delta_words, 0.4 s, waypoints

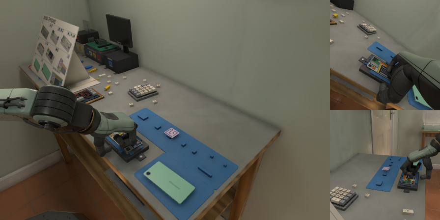R -148 452 472, -1 100 8, 74 -5 67, 23, tips 22 26 129, 24 84 124, 8 53 89, -13 48 80. Camera 461, -1 56 83, 100 2 0

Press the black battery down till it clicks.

R left 5 down 19 near 2 tipnear 2 tipleft 2 open 4t500500500i497507512m500500500r500500500
